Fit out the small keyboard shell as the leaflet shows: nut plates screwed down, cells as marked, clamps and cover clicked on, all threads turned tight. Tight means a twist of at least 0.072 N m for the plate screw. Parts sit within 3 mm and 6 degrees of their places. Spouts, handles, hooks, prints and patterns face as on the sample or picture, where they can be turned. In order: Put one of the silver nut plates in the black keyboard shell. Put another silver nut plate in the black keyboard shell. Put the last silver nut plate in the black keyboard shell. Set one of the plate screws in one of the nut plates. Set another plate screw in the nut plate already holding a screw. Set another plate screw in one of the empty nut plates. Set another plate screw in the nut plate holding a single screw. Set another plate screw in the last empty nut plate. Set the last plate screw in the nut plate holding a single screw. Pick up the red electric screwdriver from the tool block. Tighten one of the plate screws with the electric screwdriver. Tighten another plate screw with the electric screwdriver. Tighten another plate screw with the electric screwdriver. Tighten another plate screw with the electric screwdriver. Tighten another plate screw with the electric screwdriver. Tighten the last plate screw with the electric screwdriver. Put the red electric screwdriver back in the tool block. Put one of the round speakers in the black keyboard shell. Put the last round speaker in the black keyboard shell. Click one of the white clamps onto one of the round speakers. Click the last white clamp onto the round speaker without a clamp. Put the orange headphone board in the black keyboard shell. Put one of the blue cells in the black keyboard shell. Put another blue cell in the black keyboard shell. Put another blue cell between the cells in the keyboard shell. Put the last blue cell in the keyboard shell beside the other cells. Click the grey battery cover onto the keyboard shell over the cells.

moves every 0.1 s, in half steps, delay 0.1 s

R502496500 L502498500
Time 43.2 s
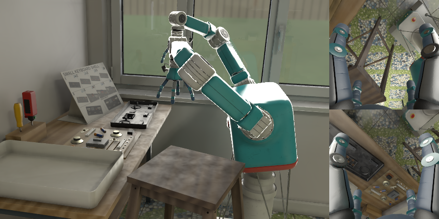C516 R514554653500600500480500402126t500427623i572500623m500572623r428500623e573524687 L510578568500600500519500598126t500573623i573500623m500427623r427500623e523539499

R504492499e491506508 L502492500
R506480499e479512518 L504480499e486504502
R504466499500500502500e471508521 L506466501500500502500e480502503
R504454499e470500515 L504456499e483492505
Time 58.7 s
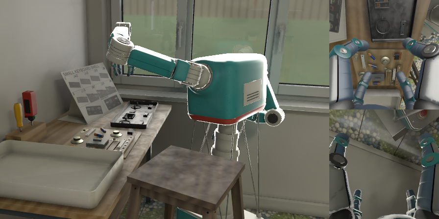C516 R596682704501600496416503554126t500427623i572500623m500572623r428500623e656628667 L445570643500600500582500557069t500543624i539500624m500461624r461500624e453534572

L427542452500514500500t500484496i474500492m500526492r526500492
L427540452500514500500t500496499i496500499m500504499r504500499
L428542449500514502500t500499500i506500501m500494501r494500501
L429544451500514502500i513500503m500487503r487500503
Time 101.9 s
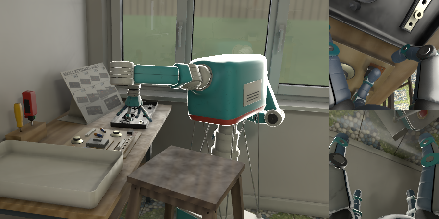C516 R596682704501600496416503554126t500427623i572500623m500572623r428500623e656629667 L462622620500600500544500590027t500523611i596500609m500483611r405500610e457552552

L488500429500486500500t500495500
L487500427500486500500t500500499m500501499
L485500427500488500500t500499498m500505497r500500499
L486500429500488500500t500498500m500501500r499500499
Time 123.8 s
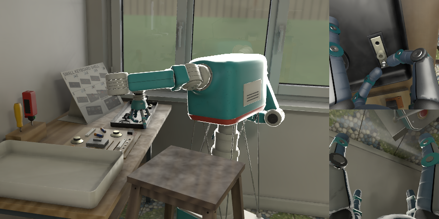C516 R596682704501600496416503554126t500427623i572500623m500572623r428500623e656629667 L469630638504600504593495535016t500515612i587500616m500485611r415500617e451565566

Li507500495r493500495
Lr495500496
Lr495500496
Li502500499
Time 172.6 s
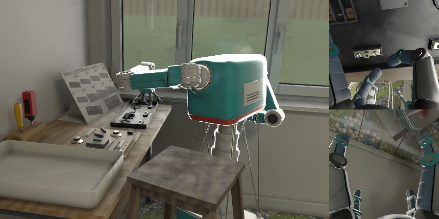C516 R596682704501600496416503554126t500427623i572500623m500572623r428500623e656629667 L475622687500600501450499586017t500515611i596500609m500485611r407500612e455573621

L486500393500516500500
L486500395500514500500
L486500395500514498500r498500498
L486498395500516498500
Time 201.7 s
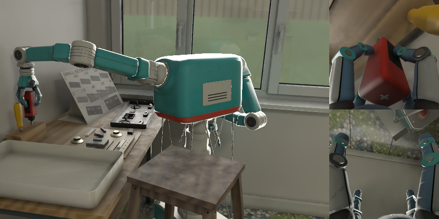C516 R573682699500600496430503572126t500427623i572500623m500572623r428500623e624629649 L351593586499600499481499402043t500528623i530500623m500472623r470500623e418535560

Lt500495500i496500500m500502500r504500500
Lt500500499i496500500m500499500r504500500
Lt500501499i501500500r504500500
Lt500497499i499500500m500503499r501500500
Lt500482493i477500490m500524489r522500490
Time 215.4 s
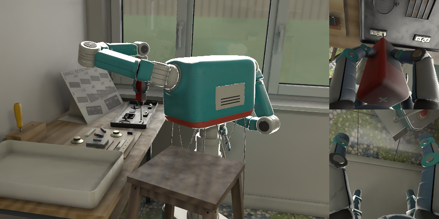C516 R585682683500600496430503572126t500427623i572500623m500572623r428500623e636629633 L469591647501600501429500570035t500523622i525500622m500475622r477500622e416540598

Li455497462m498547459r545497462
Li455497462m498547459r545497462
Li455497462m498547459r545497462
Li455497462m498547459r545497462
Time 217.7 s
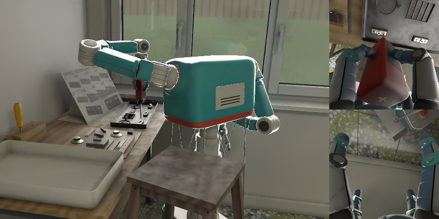C516 R585682683500600496430503572126t500427623i572500623m500572623r428500623e636629633 L469587647500600500425500566035t500523622i525500622m500475622r477500622e417538598

L512482579i455497462m498547458r545497461
L515496599500502500500i455497462m498547458r545497461
L515502601i455497462m498547458r545497461
L513500587i455497462m498547458r545497461
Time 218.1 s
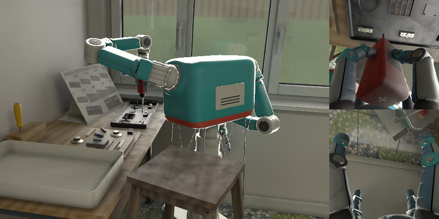C516 R585682683500600496430503572126t500427623i572500623m500572623r428500623e636629633 L471583665500600500430500572035t500523622i525500622m500475622r477500622e422538618

L509498565i455497462m498547458r545497461
L505498540i455497462m498547458r545497461
L503498516i455497462m498547458r545497461
Li455497462m498547458r545497461
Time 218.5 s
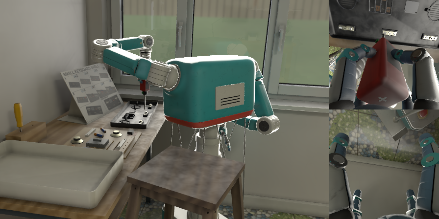C516 R585682683500600496430503572126t500427623i572500623m500572623r428500623e636629633 L473584678500600500430500571035t500523622i525500622m500475622r477500622e426539625

L500494498502500500500i455497462m498547458r545497461
Li455497462m498547458r545497461
L502502500i455497462m498547458r545497461
L506516501i455497462m498547458r545497461e500502502
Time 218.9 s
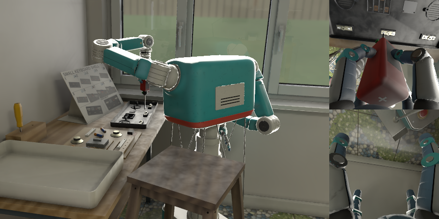C516 R585682683500600496430503572126t500427623i572500623m500572623r428500623e636629633 L473584678500600501430500572035t500523622i525500622m500475622r477500622e425539625

L506522501i455497462m498547458r545497461
L504518501i455497462m498547458r545497461
L502512500i455497462m498547458r545497461
L500508500i455497462m498547458r545497461
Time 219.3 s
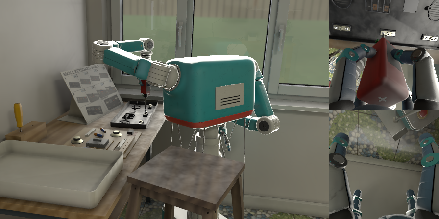C516 R585682683500600496430503572126t500427623i572500623m500572623r428500623e636629633 L474589679500600501430500572035t500523622i525500622m500475622r477500622e426541626

L500506498i455497463m498547459r545497462
L502508498i455497462m498547459r545497461
L500512498i455497462m498547459r545497461
L500518500i455497463m498547460r545497462
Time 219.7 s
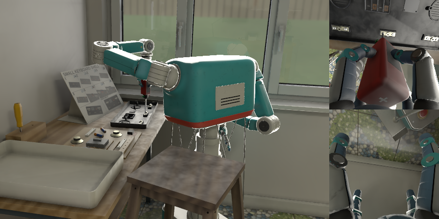C516 R585682683500600496430503572126t500427623i572500623m500572623r428500623e636629633 L474589678500600501430499572035t500523622i525500622m500475622r477500622e425541626

L500520498i455497463m497547460r545497461
Lt500465474i454500461r544500461
L498518498
hold
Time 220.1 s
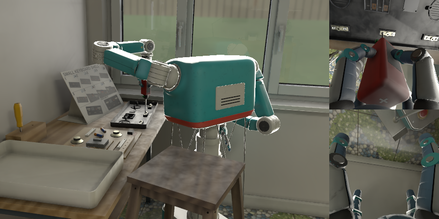C516 R585682683500600496430503572126t500427623i572500623m500572623r428500623e636629633 L474590679500600501430499572035t500523622i525500622m500475622r477500622e425541626

hold
hold
hold
hold
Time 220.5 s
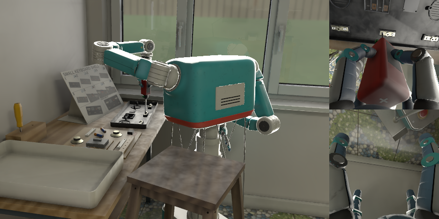C516 R585682683500600496430503572126t500427623i572500623m500572623r428500623e636629633 L474590679500600501430499571035t500523622i525500622m500475622r477500622e425541626

hold
hold
hold
hold
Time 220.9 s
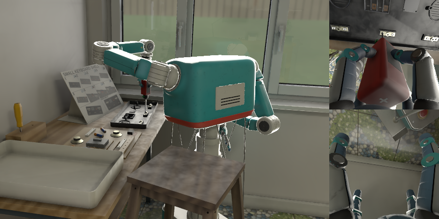C516 R585682683500600496430503572126t500427623i572500623m500572623r428500623e636629633 L474590679500600501430499571035t500523622i525500622m500475622r477500622e425541626

hold
hold
hold
hold
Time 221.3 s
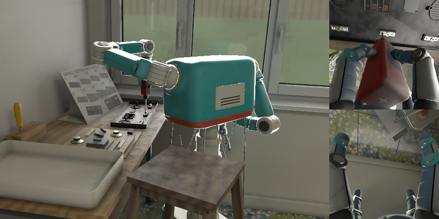C516 R585682683500600496430503572126t500427623i572500623m500572623r428500623e636629633 L474590679500600501430499571035t500523622i525500622m500475622r477500622e425541626

hold
hold
hold
hold
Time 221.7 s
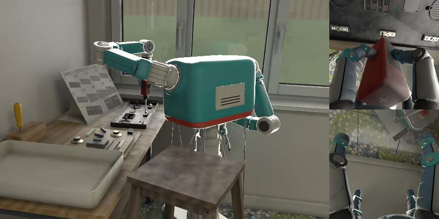C516 R585682683500600496430503572126t500427623i572500623m500572623r428500623e636629633 L474590679500600501430499571035t500523622i525500622m500475622r477500622e425542626

hold
hold
L498512500500502500500
hold
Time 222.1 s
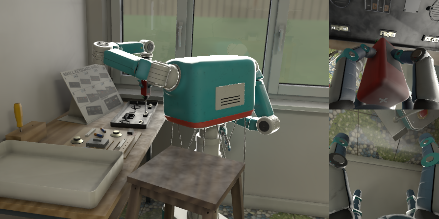C516 R585682683500600496430503572126t500427623i572500623m500572623r428500623e636629633 L474590678500600501429499571035t500523622i525500622m500475622r477500622e425542626

hold
hold
L500512498
hold
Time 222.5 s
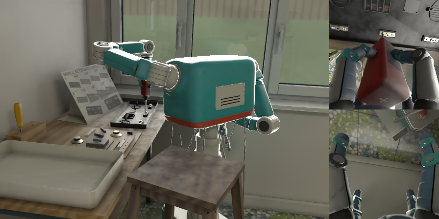C516 R585682683500600496430503572126t500427623i572500623m500572623r428500623e636629633 L474590679500600501429499571035t500523622i525500622m500475622r477500622e425542626

hold
hold
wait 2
L498508498500498500500
L498506498500494500500
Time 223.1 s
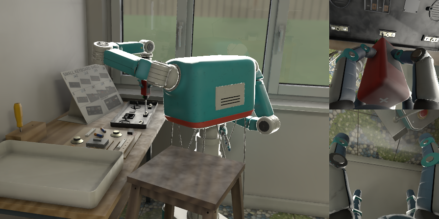C516 R585682683500600496430503572126t500427623i572500623m500572623r428500623e636629633 L474590679500600501429499571035t500523622i525500622m500475622r477500622e425542626

L498502498500492500500
L500500498500492500500
L500496500500494500500
L500490500500496500500
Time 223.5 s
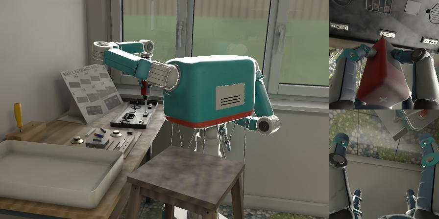C516 R585682683500600496430503572126t500427623i572500623m500572623r428500623e636629633 L474590678500600501426499567035t500523622i525500622m500475622r477500622e425541625

L500480500
L500470502
L502466512502508500500
L504468526502516500500
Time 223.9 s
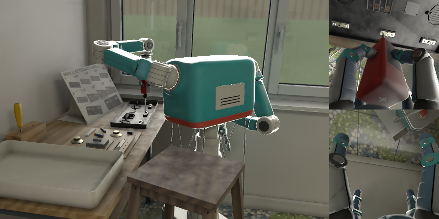C516 R585682683500600496430503572126t500427623i572500623m500572623r428500623e636629633 L474586679500600501425499566035t500523622i525500622m500475622r477500622e426539626

L506480535502514500500
L506492535502506500500
L504498522
L501498508
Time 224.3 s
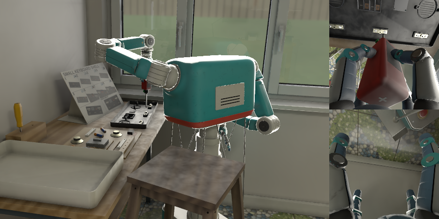C516 R585682683500600496430503572126t500427623i572500623m500572623r428500623e636629633 L475584686500600502430499572035t500523622i525500622m500475622r477500622e429539630

hold
hold
L501510496
L501522494
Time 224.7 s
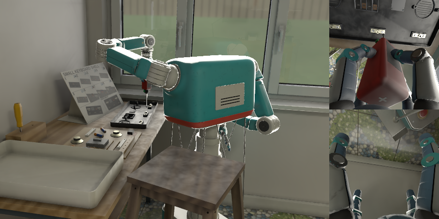C516 R585682683500600496430503572126t500427623i572500623m500572623r428500623e636629633 L475584687500600503430498572035t500523622i525500622m500475622r477500622e429539631

L499522494
L500514498
L502510498
L502508498
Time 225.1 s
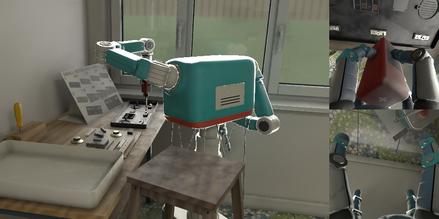C516 R585682683500600496430503572126t500427623i572500623m500572623r428500623e636629633 L475589686500600502430499572035t500523622i525500622m500475622r477500622e428541630

L500508498
L500512500500500500500
L500516500
L500518498
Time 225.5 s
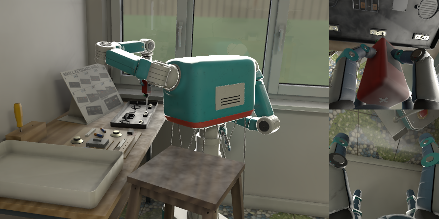C516 R585682683500600496430503572126t500427623i572500623m500572623r428500623e636629633 L475589686500600503430498572035t500523622i525500622m500475622r477500622e428542630

L500520498
hold
hold
hold
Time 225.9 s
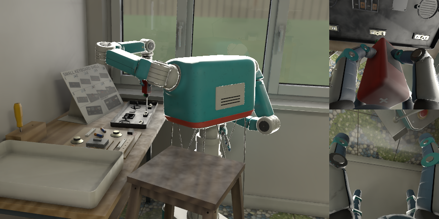C516 R585682683500600496430503572126t500427623i572500623m500572623r428500623e636629633 L475590686500600504430498572035t500523622i525500622m500475622r477500622e428542630

hold
hold
hold
hold
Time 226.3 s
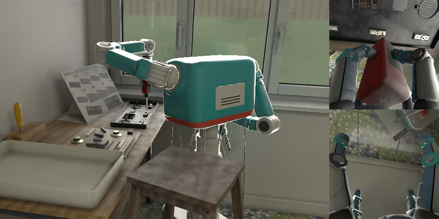C516 R585682683500600496430503572126t500427623i572500623m500572623r428500623e636629633 L475590686500600503430498571035t500523622i525500622m500475622r477500622e428542630

hold
hold
L500516498
hold
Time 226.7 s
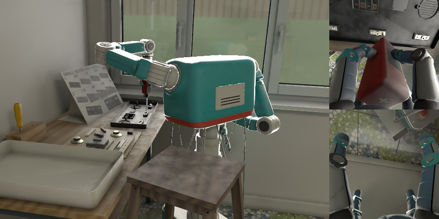C516 R585682683500600496430503572126t500427623i572500623m500572623r428500623e636629633 L475590686500600503430498572035t500523622i525500622m500475622r477500622e428542630

hold
hold
hold
hold
